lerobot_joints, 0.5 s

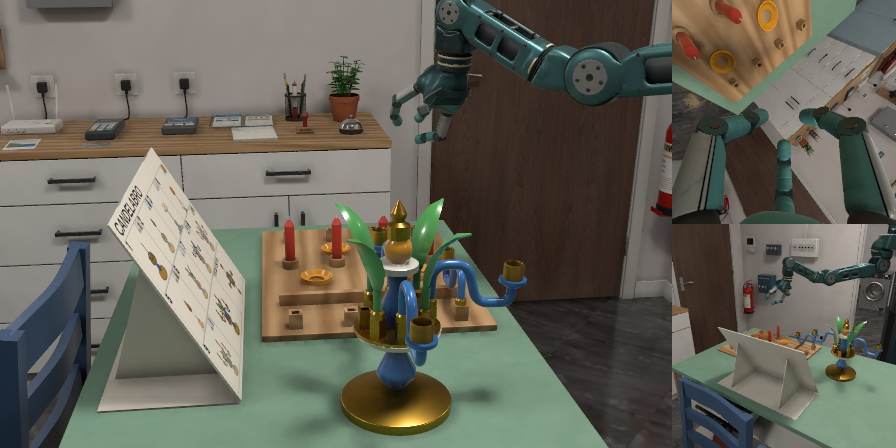R joints -16 72 44 -2 -112 17, 755 163 275, 71 -2 -70, 70 -1 71, 43, tips 0 -30 152, 26 15 152, -25 15 153. Torso joints 716. Base. Camera -330 1125 571, 77 -55 -32, -59 -81 -1
{"j1.pos": -16.5, "j2.pos": 72.4, "j3.pos": 44.4, "j4.pos": -2.0, "j5.pos": -111.9, "j6.pos": 16.8, "grip.pos": 29, "thumb_x.pos": 0.0, "thumb_y.pos": -30.0, "thumb_z.pos": 152.4, "index_x.pos": 25.6, "index_y.pos": 14.8, "index_z.pos": 152.3, "middle_x.pos": -25.3, "middle_y.pos": 14.6, "middle_z.pos": 152.7, "t1.pos": 716.4, "forward.pos": 0.0, "left.pos": 0.0, "turn_left.pos": 0.0}

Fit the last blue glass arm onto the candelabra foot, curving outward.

{"j1.pos": -19.8, "j2.pos": 70.4, "j3.pos": 46.1, "j4.pos": -9.5, "j5.pos": -112.0, "j6.pos": -3.8, "grip.pos": 29, "thumb_x.pos": 0.0, "thumb_y.pos": -30.4, "thumb_z.pos": 152.8, "index_x.pos": 26.0, "index_y.pos": 15.5, "index_z.pos": 151.9, "middle_x.pos": -25.3, "middle_y.pos": 14.8, "middle_z.pos": 152.1, "t1.pos": 716.4, "forward.pos": 0.0, "left.pos": 0.0, "turn_left.pos": 0.0}
